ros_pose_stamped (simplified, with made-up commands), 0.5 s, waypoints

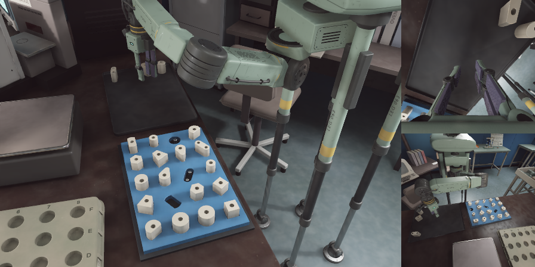R 619 -219 88, -1 -1 -100, -86 -51 1, 31. Base. Camera 753 801 659, -23 -73 -64, -95 31 0
pose: {position: {x: 0.6185, y: -0.2186, z: 0.0881}, orientation: {x: 0.868, y: -0.497, z: -0.001, w: 0.004}}
gripper: {position: 0.0312}
base: {forward: 0.0000, left: 0.0000, turn_left: 0.000}

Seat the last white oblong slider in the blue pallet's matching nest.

pose: {position: {x: 0.5996, y: -0.3568, z: 0.0755}, orientation: {x: 0.867, y: -0.498, z: -0.001, w: 0.003}}
base: {forward: 0.0000, left: -0.0001, turn_left: 0.000}
